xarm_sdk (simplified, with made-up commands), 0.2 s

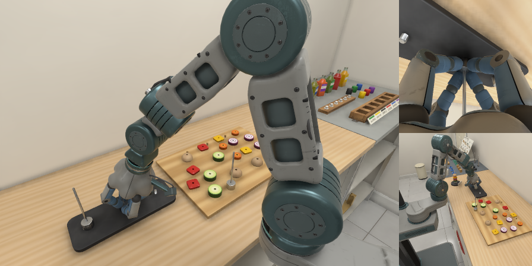R 575 240 40, 34 23 -91, 14 95 29, 13, tips 0 -19 155, 17 0 155, 0 13 153, -15 0 154. Base. Camera 115 343 516, 67 -53 -52, -62 -78 -1
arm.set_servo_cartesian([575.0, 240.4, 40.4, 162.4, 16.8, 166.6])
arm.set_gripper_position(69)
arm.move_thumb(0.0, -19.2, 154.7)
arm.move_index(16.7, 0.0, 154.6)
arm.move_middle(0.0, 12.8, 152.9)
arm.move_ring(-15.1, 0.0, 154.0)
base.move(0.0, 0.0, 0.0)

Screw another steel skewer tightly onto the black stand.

arm.set_servo_cartesian([576.6, 240.4, 38.3, 162.4, 16.8, 157.6])
arm.set_gripper_position(0)
arm.move_thumb(0.0, -1.1, 145.3)
arm.move_index(-10.8, -2.0, 135.7)
arm.move_middle(2.0, -5.2, 141.9)
arm.move_ring(7.2, -2.0, 140.4)
